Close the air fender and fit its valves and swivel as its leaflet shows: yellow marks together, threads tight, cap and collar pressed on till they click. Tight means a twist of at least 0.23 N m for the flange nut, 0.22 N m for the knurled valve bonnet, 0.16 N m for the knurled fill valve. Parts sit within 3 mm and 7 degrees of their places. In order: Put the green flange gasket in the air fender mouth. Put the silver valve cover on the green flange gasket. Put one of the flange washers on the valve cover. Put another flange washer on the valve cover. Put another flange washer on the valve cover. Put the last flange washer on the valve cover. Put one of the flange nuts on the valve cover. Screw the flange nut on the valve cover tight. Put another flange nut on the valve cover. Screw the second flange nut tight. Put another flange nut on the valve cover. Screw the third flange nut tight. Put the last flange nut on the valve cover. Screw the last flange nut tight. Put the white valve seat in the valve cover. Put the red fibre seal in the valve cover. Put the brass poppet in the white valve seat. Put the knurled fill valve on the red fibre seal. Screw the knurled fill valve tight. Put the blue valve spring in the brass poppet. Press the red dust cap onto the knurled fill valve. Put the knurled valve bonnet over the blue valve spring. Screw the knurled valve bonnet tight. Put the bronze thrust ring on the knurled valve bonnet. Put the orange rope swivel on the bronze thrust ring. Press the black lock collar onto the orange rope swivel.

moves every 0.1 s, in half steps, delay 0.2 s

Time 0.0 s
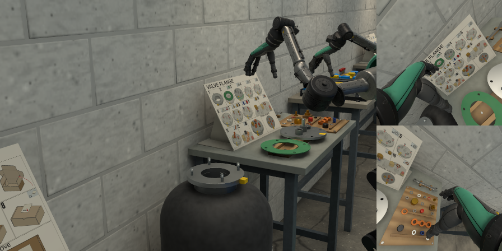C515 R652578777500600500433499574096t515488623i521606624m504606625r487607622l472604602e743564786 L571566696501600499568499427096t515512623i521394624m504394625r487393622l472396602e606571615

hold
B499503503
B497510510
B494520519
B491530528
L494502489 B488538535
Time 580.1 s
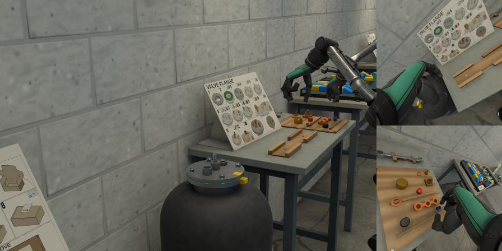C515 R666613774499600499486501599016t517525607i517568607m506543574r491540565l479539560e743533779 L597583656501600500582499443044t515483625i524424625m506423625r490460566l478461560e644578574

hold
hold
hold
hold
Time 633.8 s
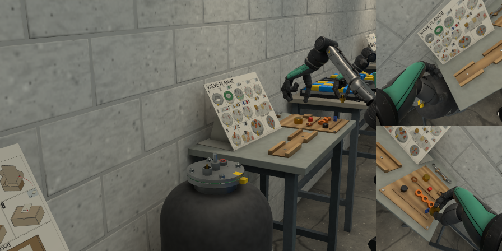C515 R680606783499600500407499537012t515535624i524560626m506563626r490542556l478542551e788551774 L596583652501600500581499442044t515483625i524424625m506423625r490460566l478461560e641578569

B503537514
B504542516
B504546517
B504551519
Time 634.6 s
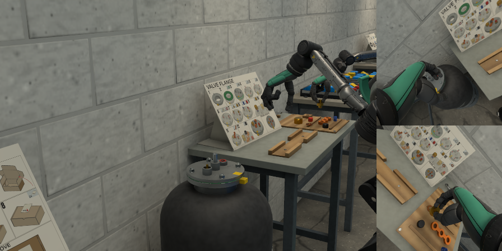C515 R645606757499600500404499528012t515535624i524560626m506563626r490542556l478542551e753551757 L572583619501600500586499449044t515483625i524424625m506423625r490460566l478461560e625578540

B505566525
B505567526
B505569526
B505569526
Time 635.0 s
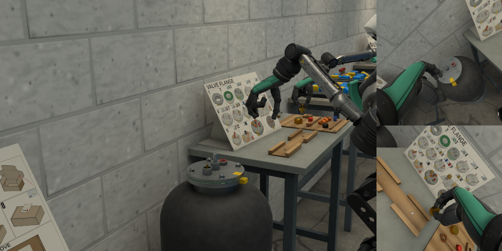C515 R618606734499600500402499522012t515535624i524560626m506563626r490542556l478542551e726551741 L555583591501600500589499455044t515483625i524424625m506423625r490460566l478461560e614578516

B505569527
B505568527
B505568526
B505566525
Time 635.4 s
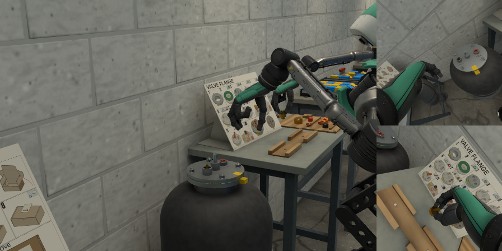C515 R592606706499600500401499514012t515535624i524560626m506563626r490542556l478542551e699551722 L540583559502600500593499462044t515483625i524424625m506423625r490460566l478461560e604578489

B505563524
B505560523
B504558522
B504555521
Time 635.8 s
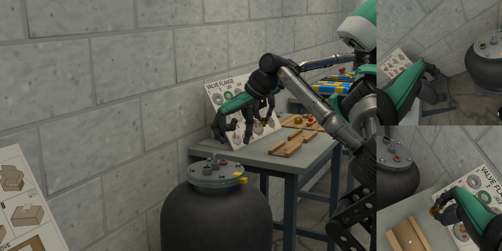C515 R568606678499600500400499507012t515535624i524560626m506563626r490542556l478542551e673551702 L527583527502600501595499469044t515483625i524424625m506423625r490460566l478461560e596578463

B504550519
B504545517
B503541515
B503536514
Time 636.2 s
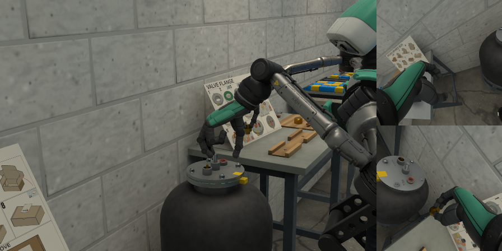C515 R550606653499600500400499501012t515535624i524560626m506563626r490542556l478542551e654551684 L518583500502600501597499475044t515483625i524424625m506423625r490460566l478461560e591578440

B503531512
B502525510
B502519507
B501513505
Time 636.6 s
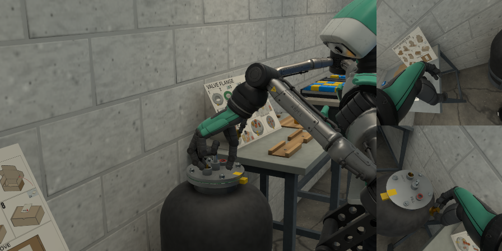C515 R539606636499600500400499497012t515535624i524560626m506563626r490542556l478542551e641551671 L513583482501600501598499479044t515483625i524424625m506423625r490460566l478461560e589578425

B501507503
hold
hold
hold
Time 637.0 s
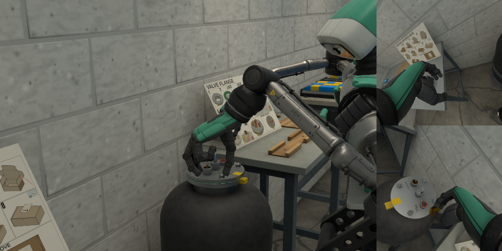C515 R534606629500600500400500495012t515535624i524560626m506563626r490542556l478542551e636551666 L511583475502600501598499481044t515483625i524424625m506423625r490460566l478461560e588578419

hold
hold
R484500487500498500500
R468506477500496500500
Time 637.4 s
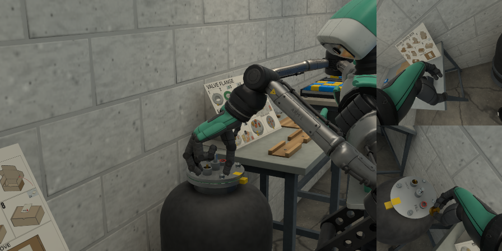C515 R534606630499600500400499495012t515535624i524560626m506563626r490542556l478542551e636551666 L512583475501600501598499481044t515483625i524424625m506423625r490460566l478461560e588578419

R459520471
R461536472502496500500
R473544480
R491544492
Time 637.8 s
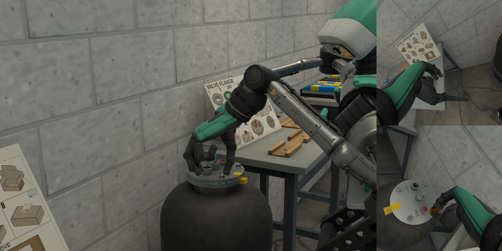C515 R529608626500600500400500493012t515535624i525560626m506563626r490542556l478542551e629549665 L512583475501600501598499481044t515483625i524424625m506423625r490460566l478461560e588578419

R500534500
R502522500
R500510500500500500500
R502506500
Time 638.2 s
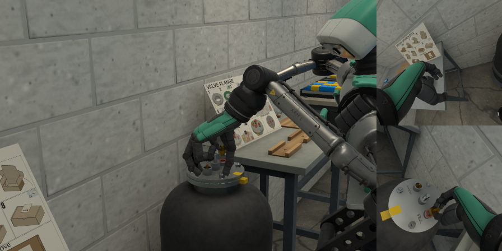C515 R525617624500600500400500492012t515535624i525560626m506563626r490542556l478542551e623550665 L511583475501600501598499481044t515483625i524424625m506423625r490460566l478461560e588578419

hold
R502502500
R500500500
hold
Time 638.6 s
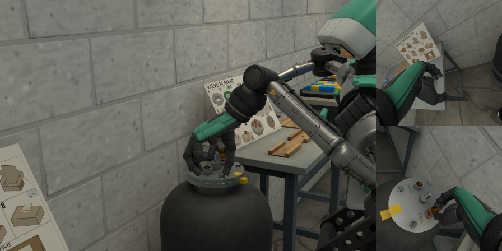C515 R526619624500600500400500492012t515535624i525560626m506563626r490542556l478542551e623551665 L511583475501600501598499481044t515483625i524424625m506423625r490460566l478461560e588578419

hold
hold
hold
R500498498
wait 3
R500506500
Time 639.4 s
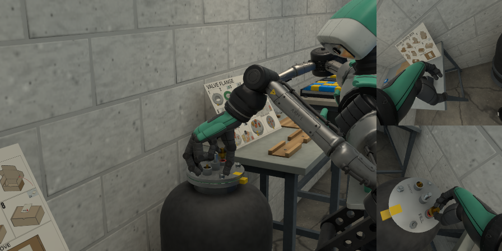C515 R525619623500600500400500492012t515535624i525560626m506563626r490542556l478542551e623551665 L512583475501600501598499481044t515483625i524424625m506423625r490460566l478461560e588578419

R502512502
R504516503
R502514500
hold
R500502500
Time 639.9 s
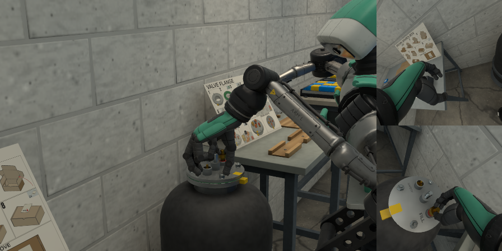C515 R526621624500600500400500492012t515535624i525560626m506563626r490542556l478542551e623552665 L512583475501600501598499481044t515483625i524424625m506423625r490460566l478461560e588578419

hold
hold
R500502498500540498500t503516495i498494498m500497499r500501500e488514500 Le500500500
R501502496500580500500t503517495m500496499e470522496
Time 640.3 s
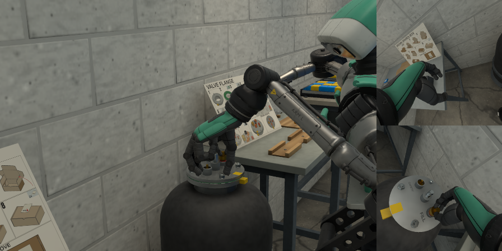C515 R526622624499600500400499492007t514535624i524557625m506557624r490542556l478542551e623552665 L512583475501600501598499481044t515483625i524424625m506423625r490460566l478461560e588578419

R498502498500604500500i498493498
R498502498500608500500m500495498
R498502500502612500500
R498502500502612498500e400488451
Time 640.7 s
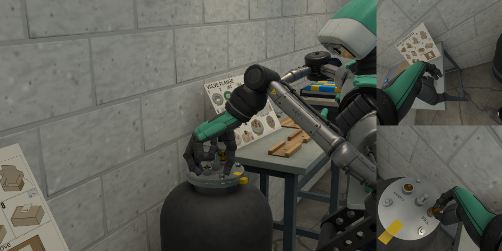C515 R526622623500600499411500545006t513536624i523557625m506557624r490543556l478542551e617555664 L512583475501600501598499481044t515483625i524424625m506423625r490460566l478461560e588578419

R498502500502612498500
R498502500502612498500t505516494i499493497
R500502500500612498500e424496442
R500502500500610498500e430468433
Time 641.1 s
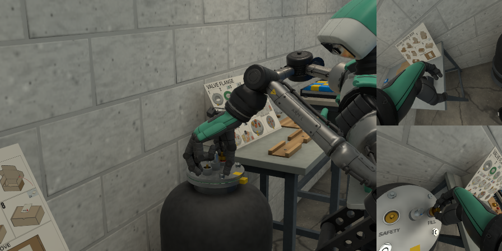C515 R526622623499600500469499595006t512536624i523557625m507557624r490543556l478542551e599553656 L512583475501600501598499481044t515483625i524424625m506423625r490460566l478461560e588578419

R500502500502610498500e440456431
R500502500502612498500e450468435
R502502502500612500500t506516495
R502502502500612500500
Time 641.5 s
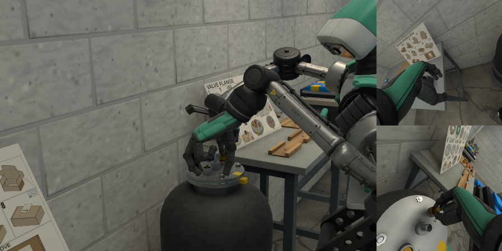C515 R526622623500600501545499589006t512536624i524557625m507557624r490543556l478542551e584549643 L512583475501600501598499481044t515483625i524424625m506423625r490460566l478461560e588578419

R502502502500612500500
R502502502500612498500e491528492
R502502500500610500500
R504502501500610500500
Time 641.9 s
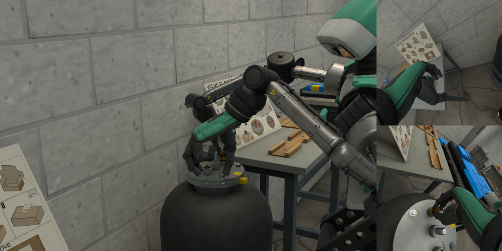C515 R526622623500600501595500530006t513536624i524557625m507557624r490543556l478542551e578552636 L511583475501600501598499481044t515483625i524424625m506423625r490460566l478461560e588578419

R504502501500610500500
R504502501500610500500t506516494
R504502501500612500500
R504502501498612500500
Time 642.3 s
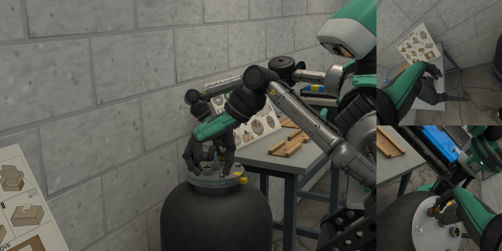C515 R526622624500600501589500454006t513536624i524557625m507557624r490543556l478542551e580556640 L511583475501600501598499481044t515483625i524424625m506423625r490460566l478461560e588578419

R504502501498610500500
R502502500500610500500
R502502498500612500500
R502502498500612502500
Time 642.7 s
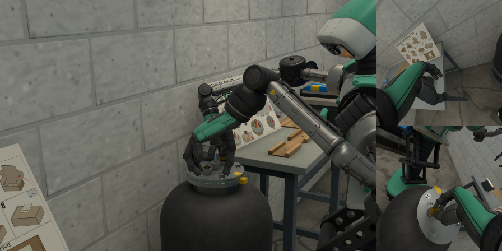C515 R526622624501600501530500405006t513536624i524557625m507557624r490543556l478542551e592557651 L511583475501600501598499481044t515483625i524424625m506423625r490460566l478461560e588578419

R502502500500610502500t507517494m499496498
R502502498500608502500e580468528
R502500498500576502500
R500498498
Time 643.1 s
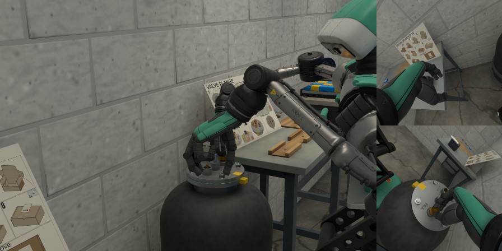C515 R526622624501600500453501412006t514536624i524557625m506556624r490543556l478542551e611555662 L512583475501600501598499481044t515483625i524424625m506423625r490460566l478461560e588578419

R500496498500506500500
R501494496
hold
hold
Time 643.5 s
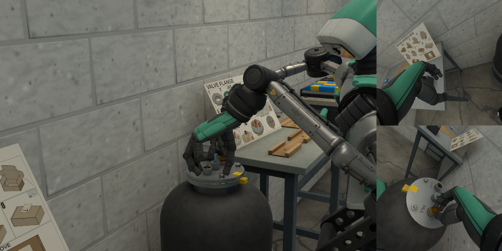C515 R526622624501600500434500425005t514537624i524557625m506556623r490543556l478542551e617551663 L511583475501600501598499481044t515483625i524424625m506423625r490460566l478461560e588578419

R501496496500494502500t504510497i498495498m500498499
R499496494500486502500t501502500i500499500m500499500
R499496494500468502500t500499500i500501500m500501500
R501496496500448500500t500499500i500502500m500502500
R500498498500420500500t500499499i500503500m500503500
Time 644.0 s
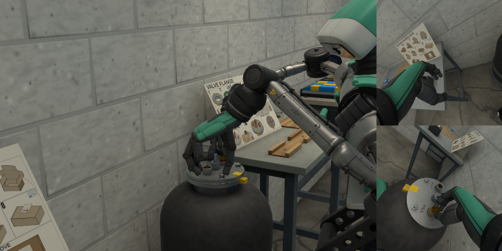C515 R526622624500600500437500423006t514535624i524558625m506556624r490543556l478542551e617551663 L512583475501600501598499481044t515483625i524424625m506423625r490460566l478461560e588578419

R500498498500400500500t500499499i500503500m500503500
R498500498500390500500t500498499i500503500m500503500
R498500498500386498500m500501500
R500500498500386498500
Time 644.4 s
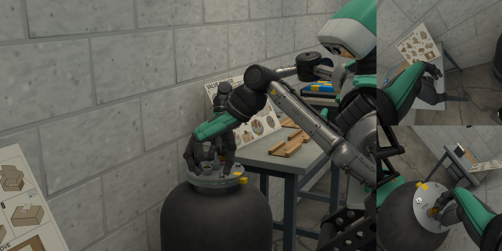C515 R526622623500600500483500401012t514532624i524560625m506559624r490543556l478542551e606555660 L512583475501600501598499481044t515483625i524424625m506423625r490460566l478461560e588578419

R500498500500388498500m500499500
R500498500500388500500e428496433
R502500500502386498500t501500501m500501501r500499502l500499503
R502498500502386498500t501499501m500502501r500498506
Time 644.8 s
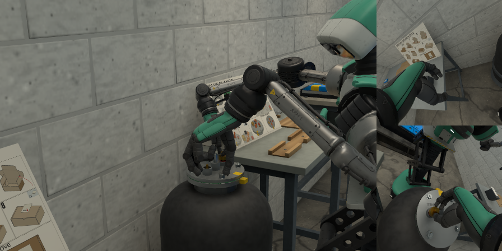C515 R526622623500600500559500419015t514531623i524562625m506560624r490543556l478542551e588558648 L511583475501600501598499481044t515483625i524424625m506423625r490460566l478461560e588578419

R500500500502386498500i500501500m501503501r500499505l501498506e470480457
R500498502502388500500r500499503e482460468
R500498502502388500500r500500502l501499504
R502498502502388500500r500500502l500500502
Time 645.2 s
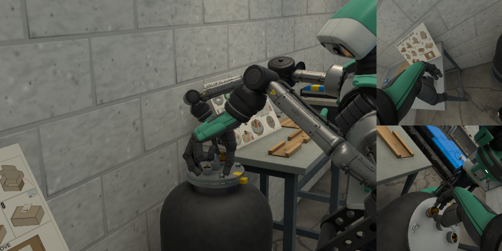C515 R526622623500600500599500487017t515530624i524562625m506562625r490541561l478540554e579556638 L511583475501600501598499481044t515483625i524424625m506423625r490460566l478461560e588578419

R502500500502386500500r500500502l500500502
R500498502502386500500r500500502
R500498502502388500500r500500502e531462527
R500500500500390500500
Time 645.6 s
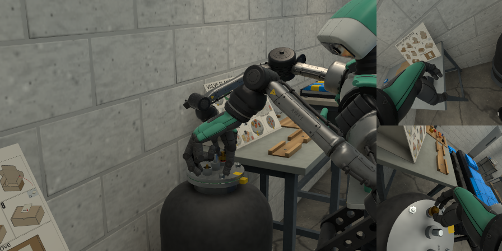C515 R526622623500600500578500563018t515530624i524563625m507563625r490541563l479539558e579548637 L512583475501600501598499481044t515483625i524424625m506423625r490460566l478461560e588578419

R502498500500390500500r500499501
R502498500500388500500
R502500500500388500500
R500500500500388500500
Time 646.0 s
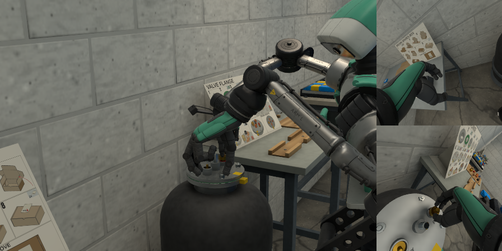C515 R526621624499600501509500600018t515530624i524563625m507563625r490541565l479539559e587541643 L511583475502600501598499481044t515483625i524424625m506423625r490460566l478461560e588578419

R502502500498390500500e589524565
R502502500498390500500e599542567
R502502500498390502500e600554559
R500500500498394502500
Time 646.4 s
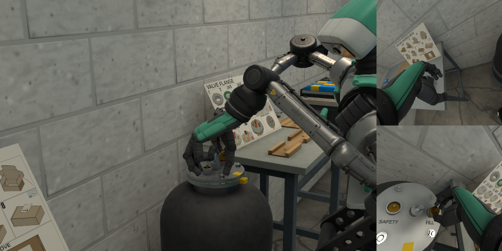C515 R526622623500600500434500576018t515530624i524563625m507563625r490540566l479539559e603541655 L512583475501600501598499481044t515483625i524424625m506423625r490460566l478461560e588578419

R500500502498400502500
R498500502500430502500
R498500502498470502500
R498500502498494502500
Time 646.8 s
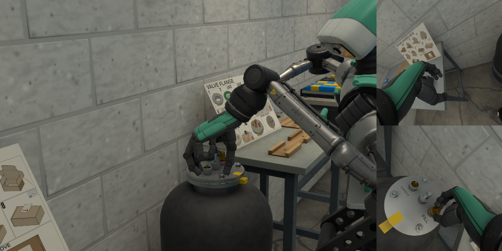C515 R527622623500600501400500509018t515530624i524563625m507563625r490540566l479539559e620548664 L512583475501600501598499481044t515483625i524424625m506423625r490460566l478461560e588578419

hold
hold
Rt500501500
Rt500505500i500496500m500496500
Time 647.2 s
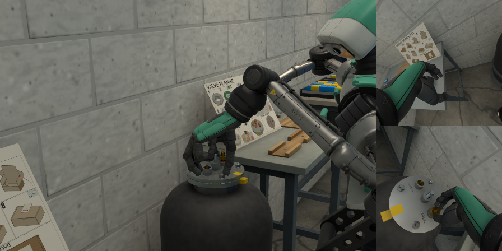C515 R526622623499600500400499495018t515530624i524563625m507563625r490540566l479539559e622549664 L511583475501600501598499481044t515483625i524424625m506423625r490460566l478461560e588578419

hold
Rt500505500m500496500
Rt501500500i500496500m500496500
Ri500496500m499500500
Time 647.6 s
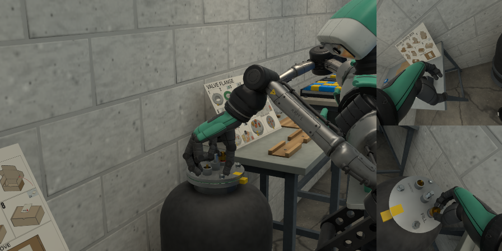C515 R526622623499600500400499495012t515533625i524560625m507560625r490540566l479539559e622549664 L512583475501600501598499481044t515483625i524424625m506423625r490460566l478461560e588578419

Ri500496500
Ri499496500m500501500
Ri499495500
hold
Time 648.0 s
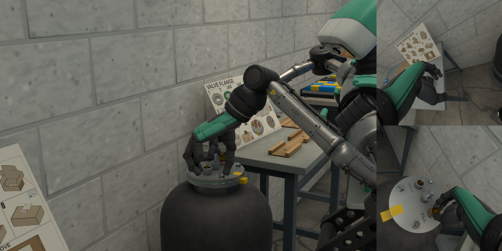C515 R526622623499600500400499496010t515533625i524556625m506559625r490540566l479539559e622549664 L512583475501600501598499481044t515483625i524424625m506423625r490460566l478461560e588578419

Rt500505499i499499499m500498499
Rt500509497i499497498m500496498r500501498l500500499
Rr500500497l501500497
R500500500500530498500t501508498e493520503 Le500498500
R500502502500570498500r500500497e476534499
R500502502500598500500r500500497l500500498
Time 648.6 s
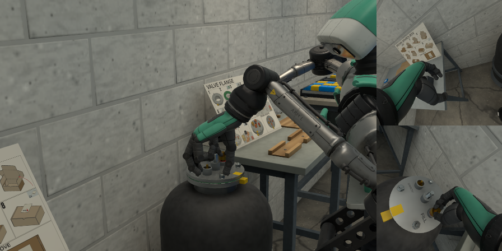C515 R526622623499600500400499495007t515534624i524555625m507559625r490541564l479539558e622549664 L512583475501600501598499481044t515483625i524424625m506423625r490460566l478461560e588578419

R500502502500608500500t502508498i499496499m499495499l500500498
R500502502502610500500t502509497m499495498r500500497l500500498
R500502502502610500500t502510497i499495498m499494498l500501498
R502502502502610498500r500501497l500501498e407490447
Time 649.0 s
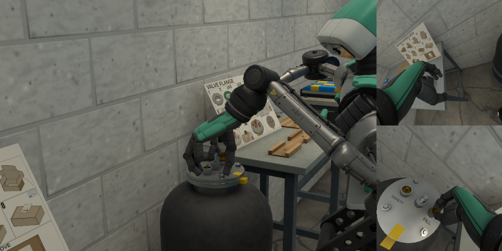C515 R526622623499600499415500553007t515535624i524554625m507559625r490540561l479539555e613553662 L512583475501600501598499481044t515483625i524424625m506423625r490460566l478461560e588578419

R502502502500610498500t502511497i499495498m500494498l500501498
R502502502500610498500l500501498e422494440
R504502501500610498500r499501499e431478435
R504502501500610498500e438464431
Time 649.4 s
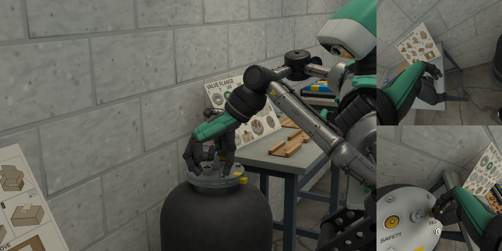C515 R526622623499600500477500597006t515535624i524554625m506558625r490541558l479540553e594552653 L511583475501600501598499481044t515483625i524424625m506423625r490460566l478461560e588578419

R504502501500610498500e451482441
R502500500500608500500r500501499l500501499
R502500498500608500500
R504502499500610500500
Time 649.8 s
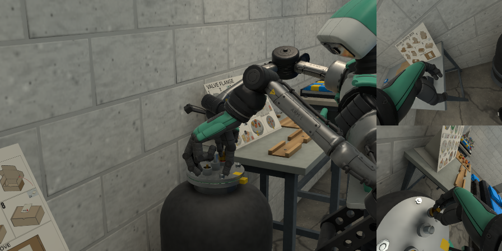C515 R526622624499600501553499585006t515535624i524554625m506558625r490542557l478541551e582548640 L511583475501600501598499481044t515483625i524424625m506423625r490460566l478461560e588577419

R504502499500610500500
R502502498500608500500
R502502498498608500500
R502502498498610502500
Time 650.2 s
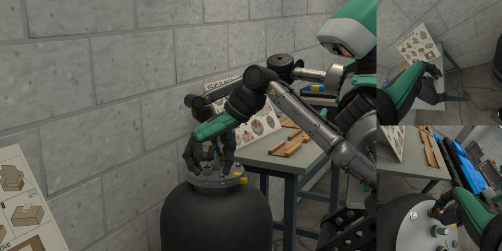C515 R526622624500600502597499522006t516535624i524554625m506558625r490542556l478542551e578555636 L511583475501600501598499481044t515483625i524424625m506423625r490460566l478461560e588577419

R502502498500610502500
R500502498500610502500
R500502498500610502500
R500502498500610502500
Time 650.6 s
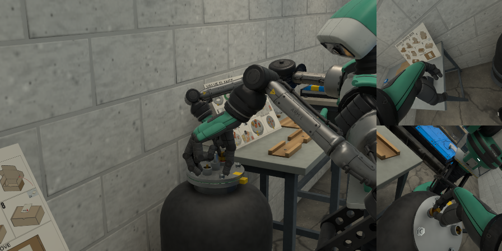C515 R526622624501600501585499448006t515535624i524554625m506558625r490542556l478542551e582559642 L511583475501600501598499481044t515483625i524424625m506423625r490460566l478461560e588577419

R500502498500610502500
R498502500500610502500e592486559
R498502500500610502500
R498502500502610502500
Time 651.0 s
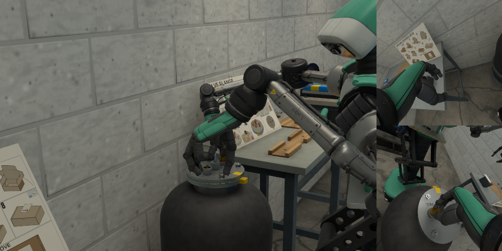C515 R526622624502600501524500403006t515534625i524553625m506558625r490542556l478542551e596559654 L512583475501600501598499481044t515483625i524424625m506423625r490460566l478461560e588577419

R498502502502610502500
R498502502499584504500
R498502502499542504500
hold
